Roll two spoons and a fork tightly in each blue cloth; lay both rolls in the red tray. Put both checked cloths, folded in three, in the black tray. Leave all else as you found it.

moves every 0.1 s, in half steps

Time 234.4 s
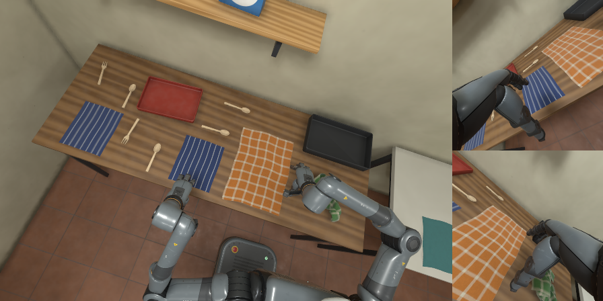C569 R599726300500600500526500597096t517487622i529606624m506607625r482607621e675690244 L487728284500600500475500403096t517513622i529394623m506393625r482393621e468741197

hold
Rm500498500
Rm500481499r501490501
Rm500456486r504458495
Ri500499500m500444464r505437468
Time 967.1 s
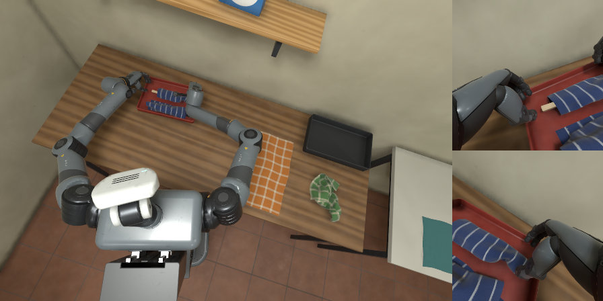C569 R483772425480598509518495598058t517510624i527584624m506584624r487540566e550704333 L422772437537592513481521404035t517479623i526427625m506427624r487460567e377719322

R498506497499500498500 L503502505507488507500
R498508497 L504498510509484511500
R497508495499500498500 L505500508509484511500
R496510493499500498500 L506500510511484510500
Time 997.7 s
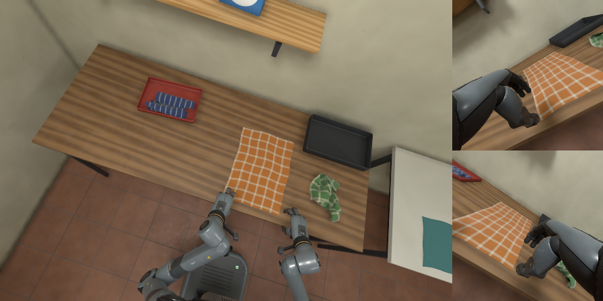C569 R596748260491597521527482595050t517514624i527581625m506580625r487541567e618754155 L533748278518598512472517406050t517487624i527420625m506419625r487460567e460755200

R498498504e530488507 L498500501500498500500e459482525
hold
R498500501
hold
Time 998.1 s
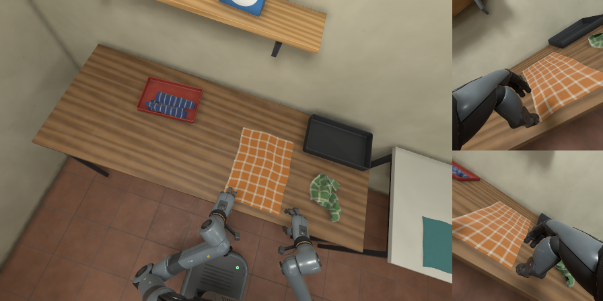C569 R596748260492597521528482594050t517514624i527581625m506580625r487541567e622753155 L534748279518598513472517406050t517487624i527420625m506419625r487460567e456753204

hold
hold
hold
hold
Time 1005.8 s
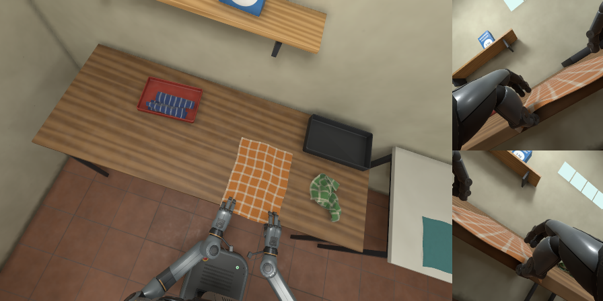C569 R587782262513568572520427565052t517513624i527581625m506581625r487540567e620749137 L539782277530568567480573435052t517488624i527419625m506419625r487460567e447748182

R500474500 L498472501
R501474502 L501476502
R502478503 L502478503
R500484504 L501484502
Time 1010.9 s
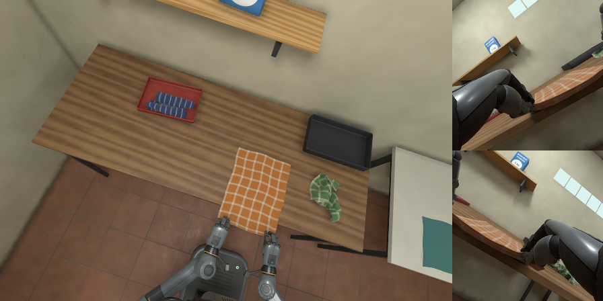C569 R581774244513568572520427565000t516537625i524550625m506550625r486543556e621741123 L533774259530568567480573435000t516464624i524451624m506452625r486457556e438738170

R492486472 L492486472
R493484474 L492484472
R491484475 L492484472
R490484473 L493484474
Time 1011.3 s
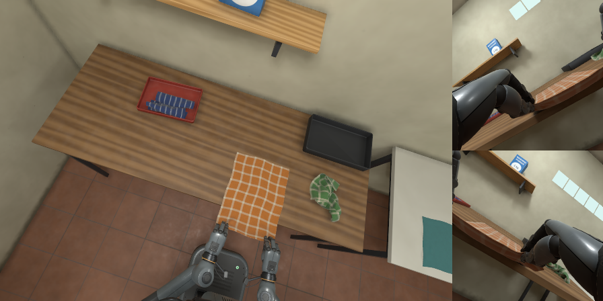C569 R579771238513568572520427565000t516537625i524550625m506550625r486543556e622738119 L532771253530568567480573435000t516464624i524451624m506452625r486457556e435734167

R491488475 L492488476
R495488480 L493488481
R496492486 L494492487
R497494492 L497494492
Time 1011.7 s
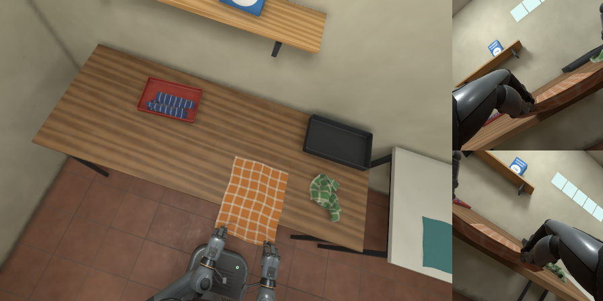C569 R578768234513568572520427565000t516537625i524550625m506550625r486543556e622735116 L530768249530568567480573435000t516464624i524451624m506452625r486457556e433730165

R498498497 L500498496
hold
R500500500
hold
L500498500
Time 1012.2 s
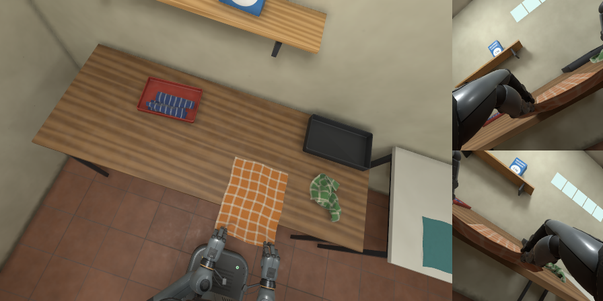C569 R578768233513568572520427565000t516537625i524550625m506550625r486543556e622735115 L530768248530568567480573435000t516464624i524451624m506452625r486457556e432730165

R497496495502500499500 L497494495502500499500
R496488490503500498500 L495488492e497490492
R496480493504500500500 L497480495504500500500
R498474501504500500500 L499474503
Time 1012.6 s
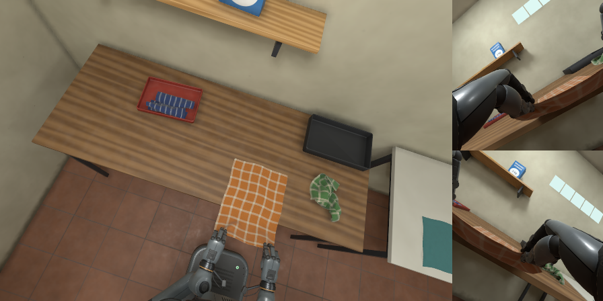C569 R577765232513566574520425564000t516537625i524550625m506550625r486543556e623734115 L529765247531566568480574436000t516464624i524451624m506452625r486457556e432728164

R501472513 L501472513504500500500
R506474525 L505474523
R508476528 L508476528
R508478528 L508480528
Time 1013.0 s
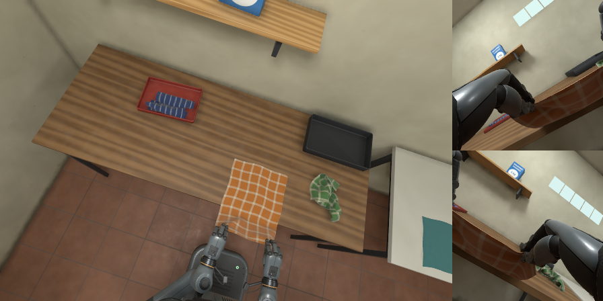C569 R578760236514566574520425563000t516537625i524550625m506550625r486543556e622735116 L530760251531565569480576438000t516464624i524451624m506452625r486457556e433730164

R509482530 L508482528497500499500
R508486532496500500500 L507484531496500500500
R509488534494500501500 L509488534494500501500
R509488534494500501500 L509490534494500501500
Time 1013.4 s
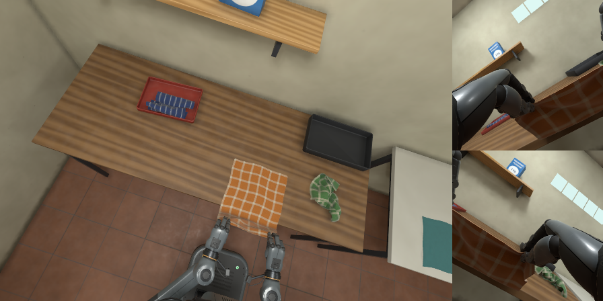C569 R580756244513568572520427565000t516537625i524550625m506550625r486543556e619739118 L532756259530568567480573435000t516464624i524451624m506452625r486457556e437735163

R511490533 L509492534494500501500e536528494
R511492533494500501500 L509492534495500503500
R512496535489500505500 L508496535489498505500
R510500536483502506500 L508500535482498504500
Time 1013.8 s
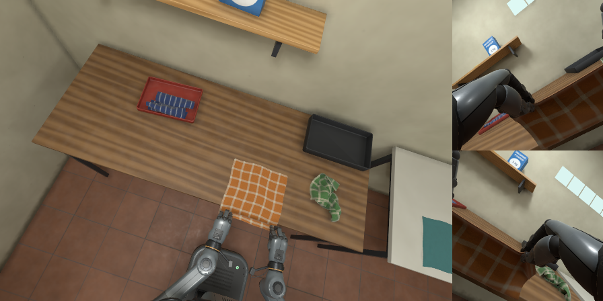C569 R582755250512572569521431569000t516537625i524550625m506550625r486543556e615744123 L534755266529572563479569431000t516464624i524451624m506452625r486457556e445741164

R509504537476502508500 L510504536478500506500
R508506535474500507500 L510506536475502509500
R509506534474500507500 L509510534472500508500
R510508536474500507500 L511510533472500508500
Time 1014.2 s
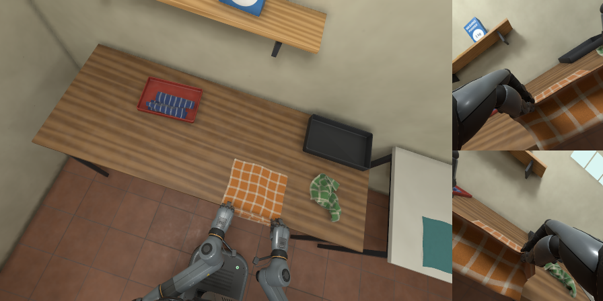C569 R585757259507585552526448581000t516537625i524550625m506550625r486543556e612751133 L536757274524585547476553418000t516464624i524451624m506452625r486457556e448748177

R509510534475500509500e507522569 L512510530473500510500
R509512530473500510500 L511510529473502510500
R507512526472500508500 L509512525472500508500
R505512523474500507500 L508514524474500507500
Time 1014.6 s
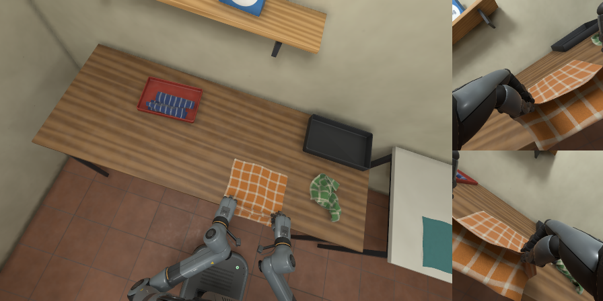C569 R586760265502594535528466590000t516537625i524550625m506550625r486543556e613755147 L538760279519594529472534410000t516464624i524451624m506452625r486457556e452752192

R505514520474500507500 L506516522475500509500
R506516522475500509500 L505516520475500509500
R506516522475500509500 L506514522475500509500
R506516522474500507500 L506514522474500507500
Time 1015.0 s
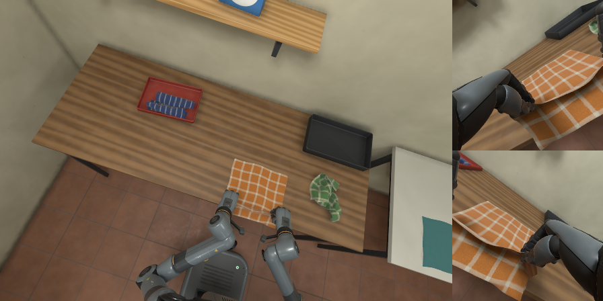C569 R587764268496599516529486595000t516537625i524550625m506550625r486543556e611757159 L539764283513599511471514405000t516464624i524451624m506452625r486457556e458754204

R506516522472500508500 L506516522472500508500
R506516522472500508500 L506516522473500510500
R506516522475500509500 L506516522475502509500
R506516522475500509500 L505518520474502507500
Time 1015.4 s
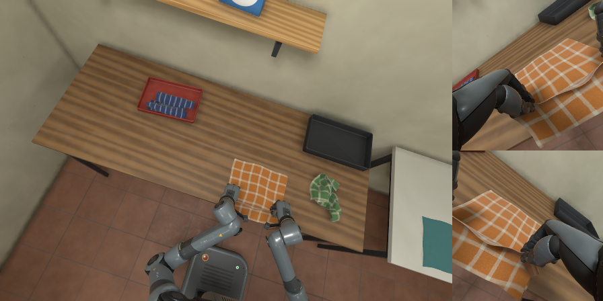C569 R588767272490599498529504595000t516537625i524550625m506550625r486543556e610757171 L540767287507600493470495405000t516463624i524451624m506452625r486457556e465754214

R505516520474500507500 L504516518474500507500
R503514517474500507500 L506514517475500509500
R505514516475500509500e512486549 L505514516475500509500
R505514516475500509500e525480548 L505514516475500509500
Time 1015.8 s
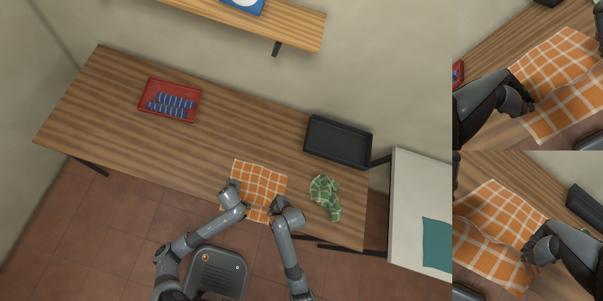C569 R589771276483596477528527592000t516537625i524550625m506550625r486543556e610754183 L541771290500596471471473408000t516463624i524451624m506452625r486457556e472752223

R506514513474500507500e515480547 L505514516475500509500
R506514513474500507500e500482545 L504514514475500509500
R502514515475500509500e496484543 L503516512474500507500
R502514515476500508500e507480542 L504516514474500507500
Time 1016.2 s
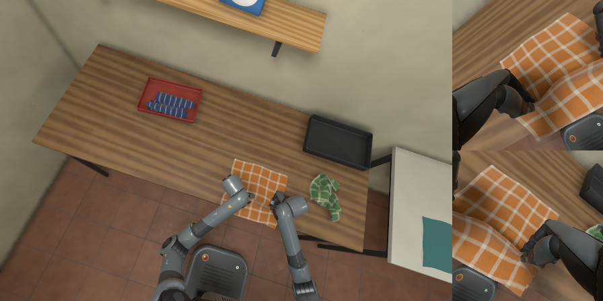C569 R590774278478588458526546585000t516537625i524550625m506550625r486543556e611750193 L542774293495588453474453416000t516463624i524451624m506452625r486457556e479749231

R503514512478500506500e516478537 L503514512478500506500
R504512510482500504500e510480531 L504510510483500506500
R503508505486500504500e502486522 L504506507486500504500
R500504504490500504500 L500504504492500503500
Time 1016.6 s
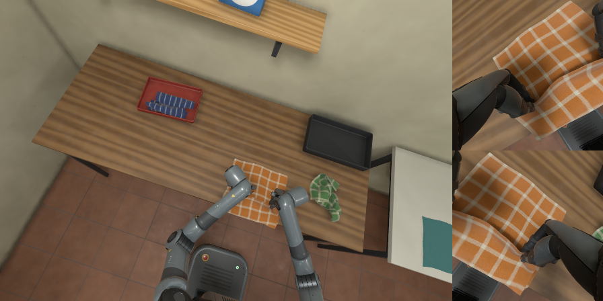C569 R590776279475581447524558578000t516537625i524550625m506550625r486543556e613746199 L543776294491581442476442422000t516463624i524451624m506452625r486457556e484746237

L498502501497500502500
hold
hold
L501500502
R503502501 L502502503
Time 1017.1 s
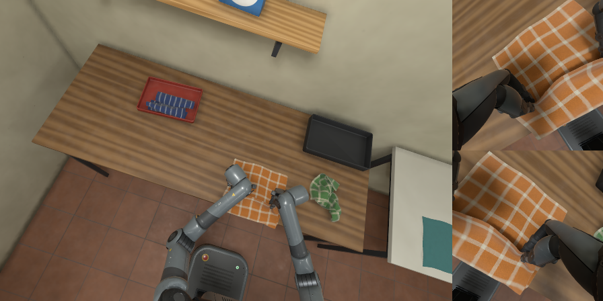C569 R590776279474581447524559577000t516537625i524550625m506550625r486543556e613746200 L543776294491581441476441423000t516463624i524451624m506452625r486457556e485746237

R505504504 L505504504
R507506507498500501500 L509506506497500499500
R510508508497500502500 L510508508496500500500
R511510510 L510508508
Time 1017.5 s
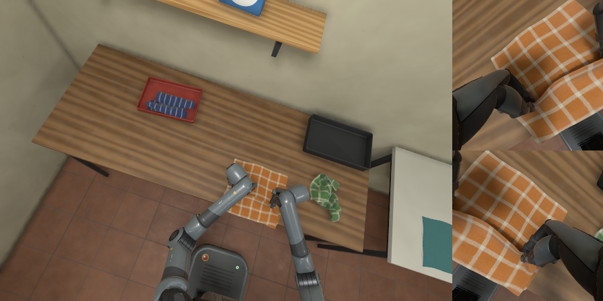C569 R592777281474580445523560577000t516537625i524550625m506550625r486543556e613745201 L544777296491580440476440424000t516463624i524451624m506452625r486457556e486745239

R511508510497502499500 L511510507498500501500
R508508509497500499500 L510508508498500501500
R508510509498500501500 L506510510
R505510508 L505510511
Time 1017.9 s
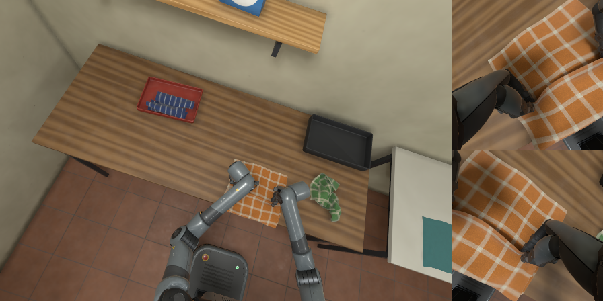C569 R593779282474579444523561575000t516537625i524550625m506550625r486543556e613744203 L546779297490579439477439425000t516463624i524451624m506452625r486457556e488743240

R503508508 L504508510
R501504506 L503504505
R500504504 L501504502
hold
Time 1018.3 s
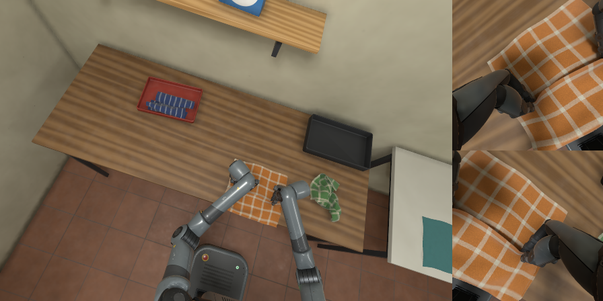C569 R594781284473578444523562575000t516537625i524550625m506550625r486543556e613743204 L547781299490579439477439425000t516463624i524451624m506452625r486457556e489743241

hold
hold
Rt502513496m500495497 Lt502489497i500504499m500504498
Rt501503499i500503501m500505500r500499503 Lt501499499i500495501m500494500r500501502
Rt501486500i502517502m500516500r500497506 Lt501514500i502482503m500480501r500501505
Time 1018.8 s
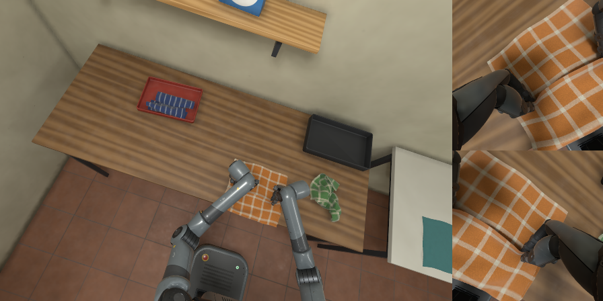C569 R594781284473579444523561575000t516538625i524552625m506552625r487542558e613743204 L546781299490579439477439424000t516463624i524448625m506449625r487458557e489743241

Rt501476499i503529500m500526500r500499506 Lt501524500i503470500m500469501r500502509
Rt500475499m500522499r500499506 Lt500523499m500477499r500501508
Rt500485499i502520498m500520500r500500505 Lt500514499i502483498m500481499
Ri502517498m500522500 Li501487498m500482499r500500502
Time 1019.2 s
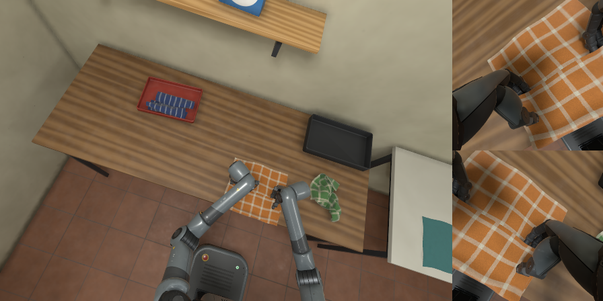C569 R594779284474579445523561576042t517514624i526574624m506570623r487540565e613743204 L546780298490579440476440424043t517486623i526425624m506428623r487459566e489743241

Ri501515499m500522501r500500502 Li501488499m500482500
Ri501514500m500522501 L501512506496500500500i501488499m500482500
Ri501513500m500520501 Li501490500m500483501
Rm500518501 Lm500485501
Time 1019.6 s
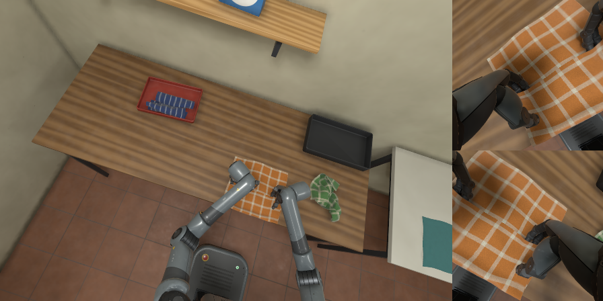C569 R594779284474580446524560577051t517512624i527581623m506579623r487540566e613743204 L546779298491579440476440424051t517488623i527419623m506421622r487460566e489742241

Ri501510501m500518502 Li501493501m500486502
Ri501510501 L500516507m500486502
R504516507496500500500 L500514507498500501500
R505516508498500501500m500517502 L501512509500500500500i501493501m500486502
R505514508500500500500i501509501 L502510511502500499500m500486502
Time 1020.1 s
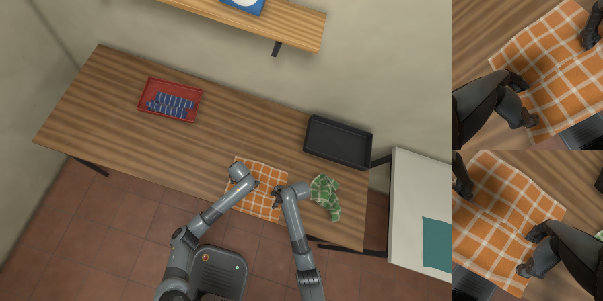C569 R594778284474580446524559577053t517512624i527582624m506582623r487540566e614743205 L546779299491580441476441423053t517488623i527418624m506419623r487460566e489743241

R504514507502500499500i501508501 L502510511502500499500i500495501m500487503
R504512507502500499500m500515502 L501510509502500499500
R503512508500500500500i501506500m500513502 L501508509m500489502
R504510510500500500500 L501508509502500499500i500499500m500490501
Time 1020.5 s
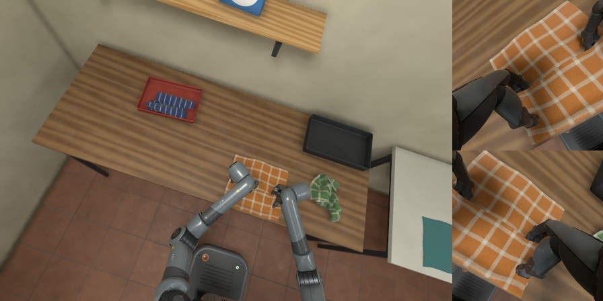C569 R594778285475583450524556579056t517512624i527585625m506585625r487540566e614743204 L547778300492582444475444421056t517488623i527414625m506416625r487460566e488743241

R504510510502500499500i500503500m500510501 L502506511502500499500m500491501
R504508507503500501500i500502500m500509501 L501504509502500499500i500502500m500492501
R503508505503500501500i500501500m500508501 L501504506503500498500i500504500m500493501
R503506505503500501500i500499500m500507501 L501502506503500498500i500504500m500494501
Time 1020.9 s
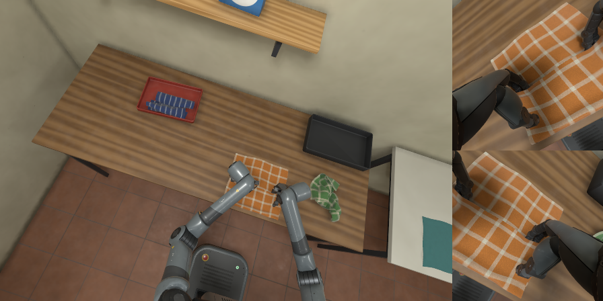C569 R595778287476584452525553581057t517512624i527586625m506586625r487540566e614744203 L547778302492584446475446420056t517488623i527415625m506414626r487460566e487743241

R500504504503500498500i500498500m500506501 L501502506504500500500m500496500
R501502506503500498500i500497500m500505501 L501500506504500500500i500502500m500497500
R500502504504500500500i500496500m500503501 L502500503503500498500m500499500
R501502502m500502501 Lm500501500
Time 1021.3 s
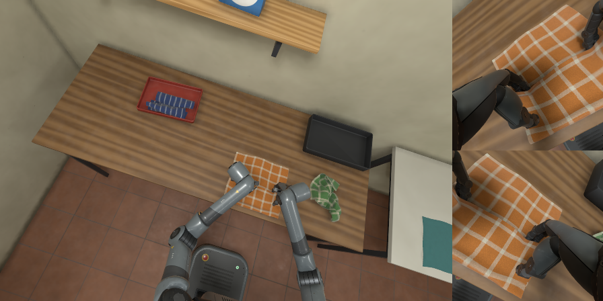C569 R595778288477586455526550583056t517512624i527583625m506587626r487540566e615744203 L547778303493586449474450418056t517488623i527419625m506412626r487460566e487744240

Rm500501500 Lm500503499
Rm500499500 Lm500505499
Rm500498499 Lm500505499
Rm500497499
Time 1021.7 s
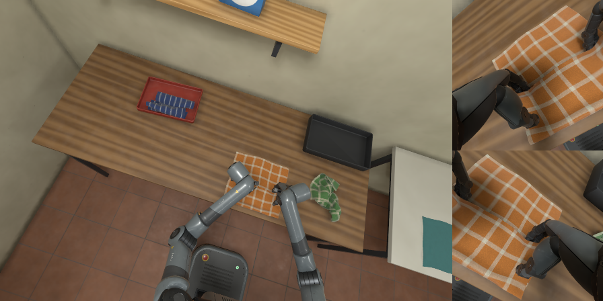C569 R595778288477586455525550583055t517512624i527582625m506586626r487540566e615744202 L547778303494586450474450418053t517488623i527419625m506417625r487460566e487744240

R500498500m500497499 L500498500m500502500
R500488500m500497500 L500488500
R498478497502500499500m500497500 L498480497504500500500m500501500
R495476489510500496500 L495476489511500498500
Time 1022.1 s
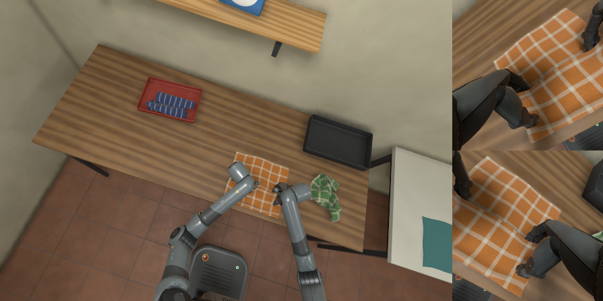C569 R595776288477587456526549583053t517512624i527582625m506582625r487540566e615744202 L547776303494587451474451417052t517488623i527419625m506418625r487460566e486744240

R494478478517500494500 L494478478516500495500
R491482470524500492500 L491482470524500492500
R489488467528500492500 L488488465528500492500
R488492465530500491500 L487490463530500491500
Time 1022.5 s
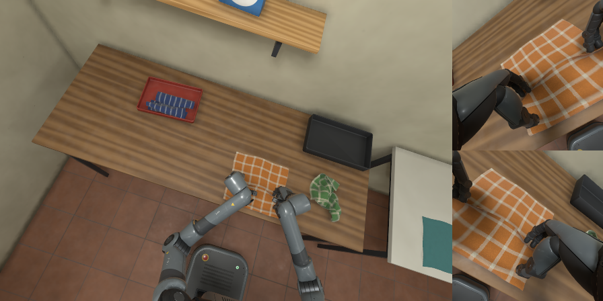C569 R593772283482594471528533590053t517512624i527582625m506581625r487540566e616749192 L546772298498594465472466410052t517488623i527419625m506419625r487460566e480749232

R488492465530500491500 L488492465530498491500
R488494465528500492500 L490494464528500492500
R487498463528500492500 L487498463528500492500e451514443
R487502461527500490500 L487504461527500490500e448510436
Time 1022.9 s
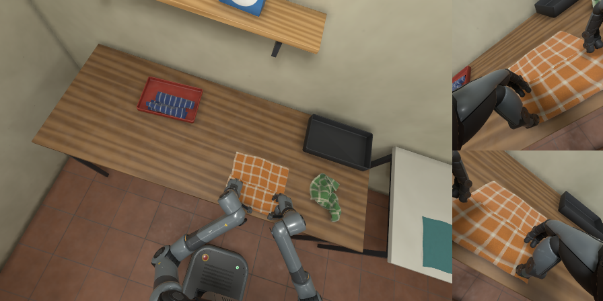C569 R591771276488599492529511595053t517512624i527582625m506581625r487540566e618753177 L543771291505599487471489405052t517488623i527419625m506419625r487460566e469753220

R485508457527500490500 L486508459528500492500e451508429
R485514457527500490500 L485512457526498493500e454504425
R487518456525500491500 L487516456526498493500
R485518457525500491500 L488518458526500493500
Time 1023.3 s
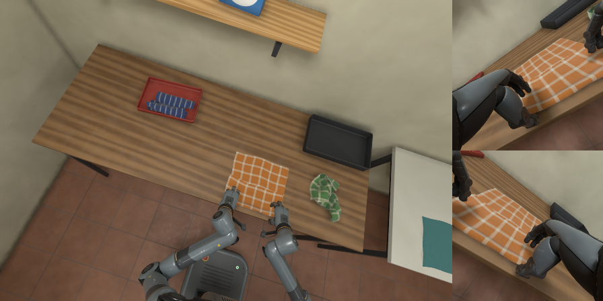C569 R588773268495599512529490595052t517512624i527582625m506581625r487540566e618754160 L541773282511599507471510405052t517488623i527419625m506419625r487460566e459754204

R486516459525500491500e502492423 L487516461525500494500
R487514463521500492500e502490435 L488514465522500494500
R491512470517500494500e499490449 L491512470518500496500
R493510481512500497500e497492462 L494510478512500497500
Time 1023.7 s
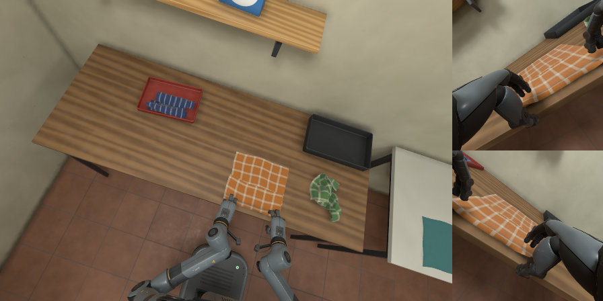C569 R585776260501596528528473592052t517512624i527582625m506581625r487540566e618752145 L538776275515596524471527408052t517488623i527419625m506419625r487460566e452752189

R495508489508500497500 L495508489508500497500
hold
L500502500
hold
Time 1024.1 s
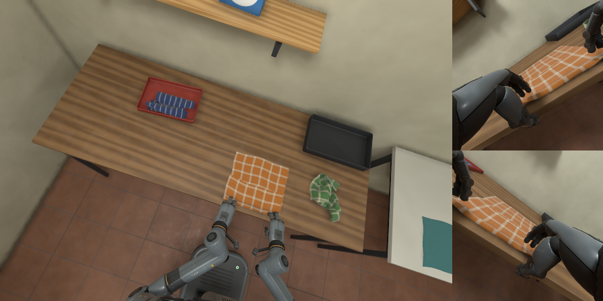C569 R585776259502595532528469591052t517512624i527582625m506581625r487540566e618752142 L538776274516595527472531409052t517488623i527419625m506419625r487460566e451751186

R502500499
R501498502498500501500 L501500502498500501500
R503498508494500501500 L501498509495500503500
R504496518487502501500 L504496518487498506500
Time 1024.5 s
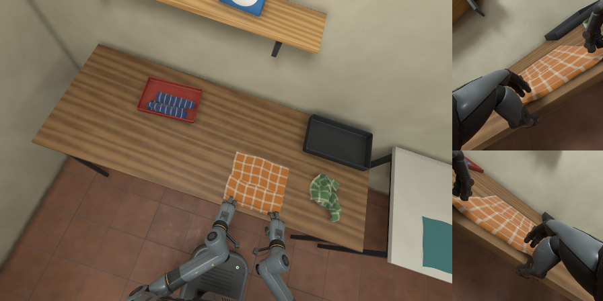C569 R585776259502595531528470591052t517512624i527582625m506581625r487540566e618752144 L538776274516595526471530409052t517488623i527419625m506419625r487460566e452751187

R506492529479502504500 L508494528480498510500
R508492535474500504500 L508494532477500512500
R507496534473500502500 L508494532477500512500
R506500532473500502500 L509498530474500511500
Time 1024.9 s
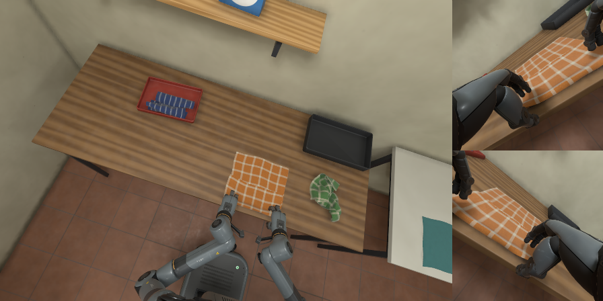C569 R587775266500599513529488595052t517512624i527582625m506581625r487540566e617755157 L539775280507599510471512405052t517488623i527419625m506419625r487460566e458754200

R505504527473500505500 L508504528474500511500
R506506525474500504500 L508508524477502512500
R504506521476500503500 L508508521480502510500
R503506517480500503500 L506506517484500508500
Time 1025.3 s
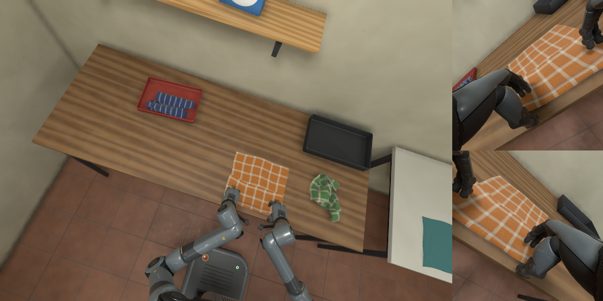C569 R587777270497600496529505595052t517512624i527582625m506581625r487540566e615755171 L541777285500600494470495405052t517488623i527419625m506419625r487460566e466755212

R503504512488500503500 L503504512489500505500
R501506506494500501500 L501506506493500504500
R501510502497500499500 L501512502
R500514500 L500516500
